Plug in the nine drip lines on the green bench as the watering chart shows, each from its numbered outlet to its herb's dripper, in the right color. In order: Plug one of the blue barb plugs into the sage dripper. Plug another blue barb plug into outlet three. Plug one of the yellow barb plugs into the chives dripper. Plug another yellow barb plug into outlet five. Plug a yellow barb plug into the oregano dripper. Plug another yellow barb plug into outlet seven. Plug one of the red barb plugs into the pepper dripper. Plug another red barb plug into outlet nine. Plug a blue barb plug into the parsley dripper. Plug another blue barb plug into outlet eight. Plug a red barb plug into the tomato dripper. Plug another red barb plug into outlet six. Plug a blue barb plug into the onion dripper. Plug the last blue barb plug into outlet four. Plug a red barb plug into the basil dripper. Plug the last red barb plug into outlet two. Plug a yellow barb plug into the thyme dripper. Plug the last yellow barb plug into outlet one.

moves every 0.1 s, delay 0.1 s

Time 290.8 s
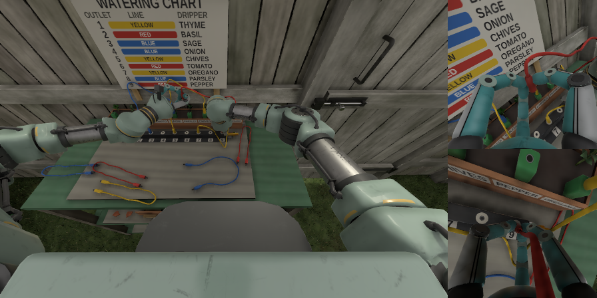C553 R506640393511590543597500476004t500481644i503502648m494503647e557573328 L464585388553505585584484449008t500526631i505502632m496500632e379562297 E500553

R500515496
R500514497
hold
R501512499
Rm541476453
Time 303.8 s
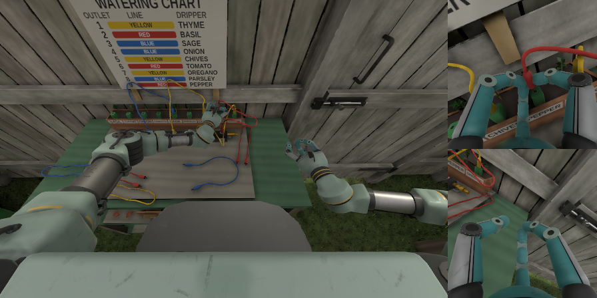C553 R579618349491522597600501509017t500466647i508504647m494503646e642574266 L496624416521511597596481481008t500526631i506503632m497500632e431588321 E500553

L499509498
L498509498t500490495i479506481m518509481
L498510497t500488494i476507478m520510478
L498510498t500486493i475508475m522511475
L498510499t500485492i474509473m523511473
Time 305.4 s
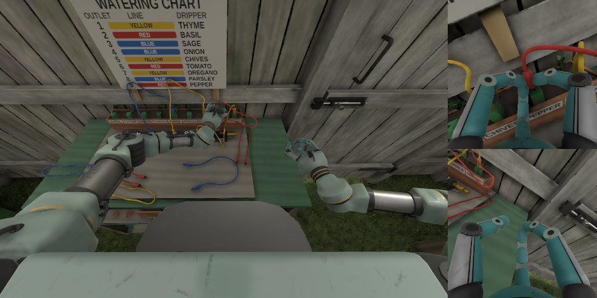C553 R579618349491522597600501509017t500466647i508504647m494503646e642574266 L496626416521510597596481481008t500525630i507503632m497500632e432590322 E500553

hold
L498498498
L498496499
L498495499
hold
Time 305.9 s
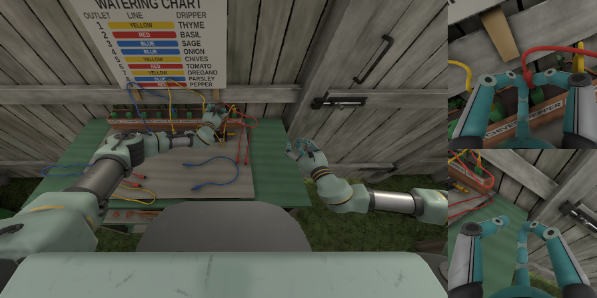C553 R579618349491522597600501509017t500466647i508504647m494503646e642574266 L496625416521511597596481481008t500525630i506503632m497500632e431589321 E500553

Lt500489495i477507479m520509479
Lt500492496i479505483m517508483
hold
Lm517508482
hold
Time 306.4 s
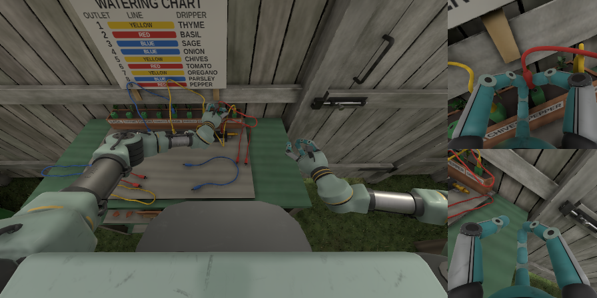C553 R579618349491522597600501509017t500466647i508504647m494503646e642574266 L496625416521510597597482481008t500526630i506503632m497500632e431589321 E500553

hold
L500495499
L500492499499500500500
L500488499
L499487498
L499489499
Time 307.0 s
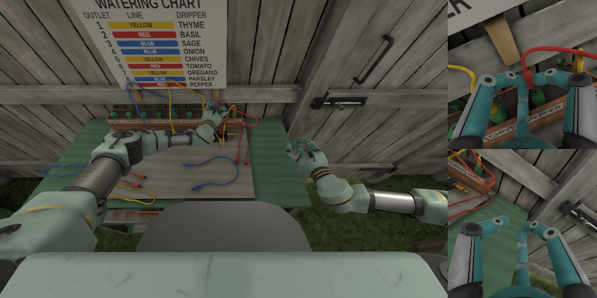C553 R579618349491522597600501509017t500466647i508504647m494503646e642574266 L496623416521511597597482481008t500526630i506503632m497500632e430588322 E500553

L499492499
hold
L499499499
L499502498
L499505498
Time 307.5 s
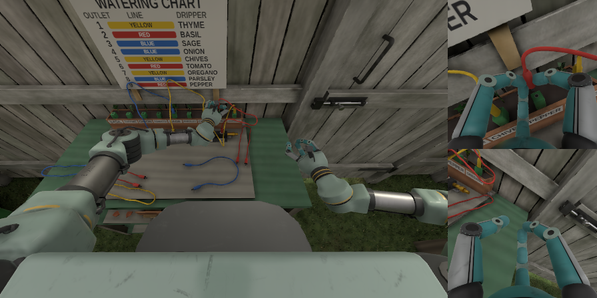C553 R579618349491522597600501509017t500466647i508504647m494503646e642574266 L496621416521511597597482481008t500526630i506503632m497500632e430587322 E500553

L499507498
L499508499
hold
hold
hold
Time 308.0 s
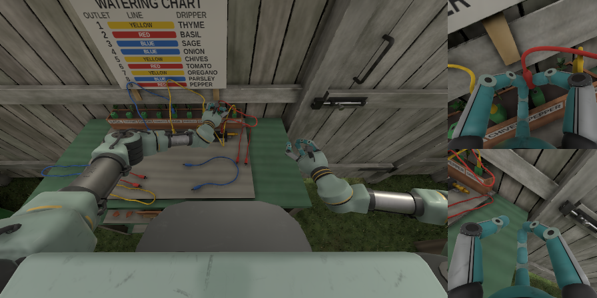C553 R579618349491522597600501509017t500466647i508504647m494503646e642574266 L496624416521511597597482481008t500526630i506503632m497500632e430588321 E500553

L499499498
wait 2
L498503499
L498507499501500500500
L499510499
L499510498
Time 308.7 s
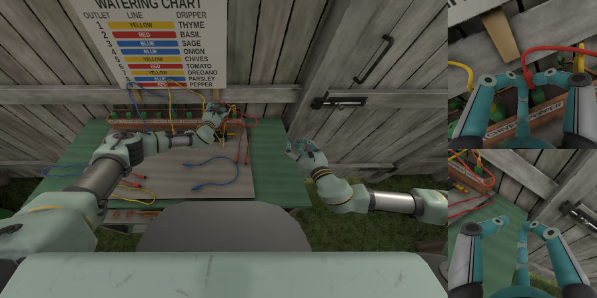C553 R579618349491522597600501509017t500466647i508504647m494503646e642574266 L496625416521511597597482481008t500526630i506503632m497500632e431589321 E500553

L499510498t500490495i478506481m518509481
L499511498t500488494i476507478m520510478
L498511498t500486493i474508475m522511475
L498511499t500485492i473509473m523511473
hold
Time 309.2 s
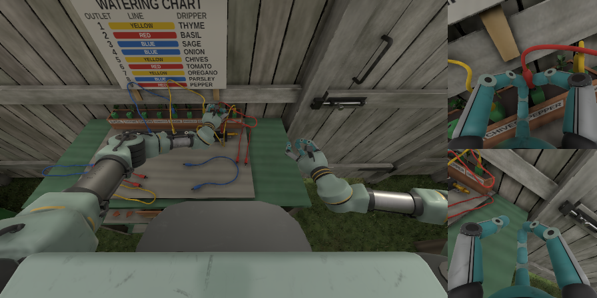C552 R579618350491522597600501509017t500466647i508504647m494503646e642574267 L496626417521510597597482481008t500525630i507503632m497500632e432590322 E500553

L499511499
Lm522511473
Lt500486492
L499510498
L499508498
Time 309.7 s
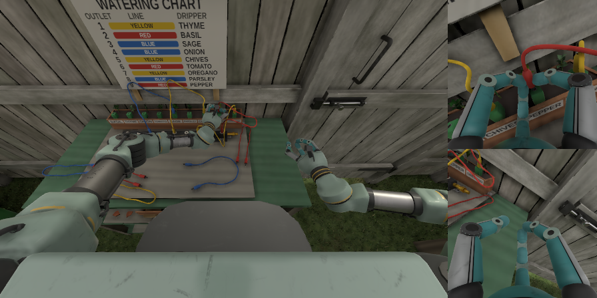C552 R579618350491522597600501509017t500466647i508504647m494503646e642574267 L496626417521510597597482481008t500525630i507503632m498500632e432590322 E500553

L499505498
L499502498
L499501498
hold
hold
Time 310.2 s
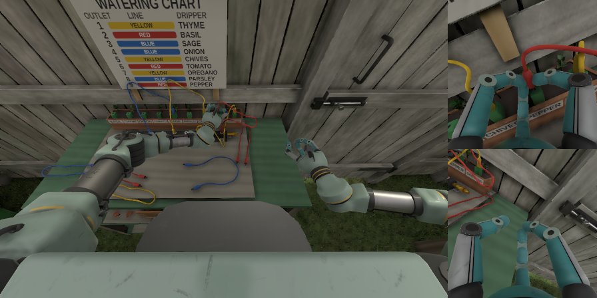C553 R579618349491522597600501509017t500466647i508504647m494503646e642574266 L496626416521511597596481481007t500525630i507503632m497500632e432590321 E500553

hold
L499498498
L499496498
L499495499
hold
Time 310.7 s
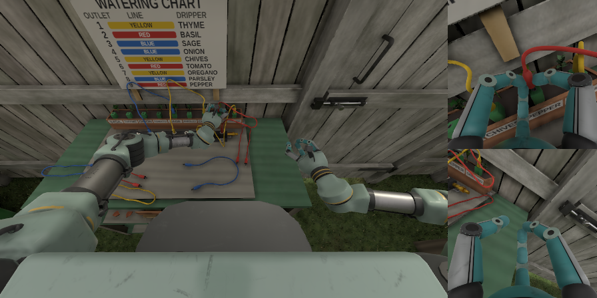C553 R579618349491522597600501509017t500466647i508504647m494503646e642574266 L496626416521511597596482481007t500525630i506503632m497500632e431590321 E500553

Lt500489495i477507479m520510479
Lt500492497i479506483m517508483
Lt500492496m517508482
hold
hold
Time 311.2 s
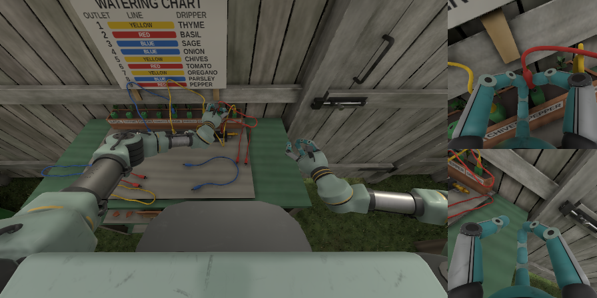C553 R579618349491522597600501509017t500466647i508504647m494503646e642574266 L496625416521511597597482481008t500526630i506503632m497500632e431589321 E500553

L499495499
L499492498499500500500
L499488498
L499487498
L499489499
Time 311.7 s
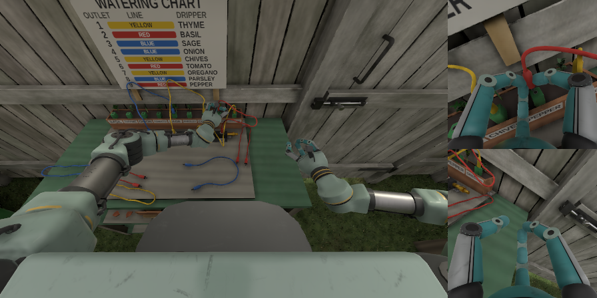C553 R579618349491522597600501509017t500466647i508504647m494503646e642574266 L496623416521511597597482481008t500526630i506503632m497500632e430588321 E500553

L499492499
hold
L499499499
L499502499
L499505499
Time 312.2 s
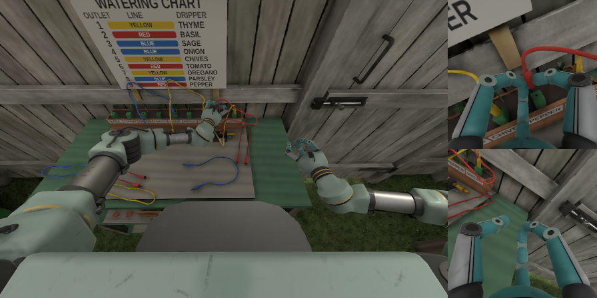C553 R579618349491522597600501509017t500466647i508504647m494503646e642574266 L496621416521512597597482481008t500526630i506503632m497500632e429587322 E500553

L499507499
L499507499
L499505499
hold
hold
